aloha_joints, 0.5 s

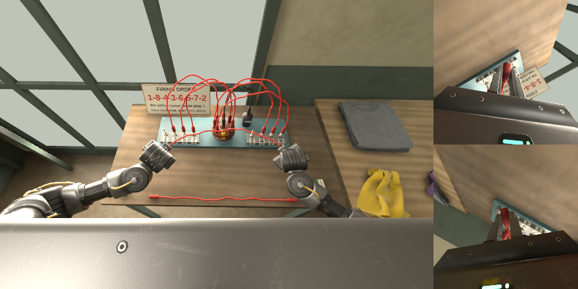R joints 6 29 -46 106 44 -75 -27, 480 -302 107, 54 -25 -81, -41 76 -50, 16. L joints 23 34 -70 113 31 -89 0, 468 225 141, 52 19 -83, 49 73 47, 16. Torso joints 919. Base. Head 0 60. Camera 117 0 818, 50 0 -87, 0 -100 0
[0.398, 0.591, -1.214, 1.979, 0.539, -1.549, 0.002, 0.14, 0.108, 0.498, -0.801, 1.850, 0.765, -1.301, -0.476, 0.14, 0.919, 0.000, 0.000, 0.000, -0.001, 1.048]

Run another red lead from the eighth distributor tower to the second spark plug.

[0.673, 0.507, -1.679, 1.935, 0.784, -1.362, 0.382, 0.00, -0.008, 0.432, -0.681, 1.886, 0.667, -1.001, -0.210, 0.00, 0.919, 0.000, 0.000, 0.000, -0.001, 1.047]
